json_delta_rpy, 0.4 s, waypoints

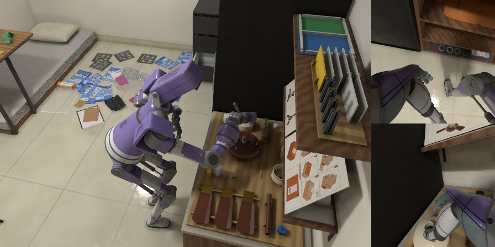R 617 155 909, 0 71 -71, 100 0 0, 30, tips 15 16 125, 15 78 125, 6 44 74, -10 40 66. L 122 312 540, -59 -53 -60, -65 -12 75, 96, tips 15 12 123, 21 -106 124, 4 -106 125, -13 -107 122. Base. Camera 219 -1171 2181, 0 71 -71, 100 -2 -1

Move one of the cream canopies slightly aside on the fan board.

{"right": {"position": {"x": 0.1, "y": 16.3, "z": -38.5}, "rotation": {"roll": 0.0, "pitch": 0.1, "yaw": 0.0}, "thumb": {"thumb_x": -0.1, "thumb_y": 0.1, "thumb_z": 0.0}, "index": {"index_x": 0.0, "index_y": 0.1, "index_z": 0.0}, "middle": {"middle_x": 0.0, "middle_y": 0.0, "middle_z": -0.1}, "ring": {"ring_x": -0.8, "ring_y": 0.0, "ring_z": -0.4}}, "left": {"position": {"x": 0.0, "y": 0.0, "z": 0.1}}, "base": {"forward": 0.0, "left": 0.1, "turn_left": 0.0}}
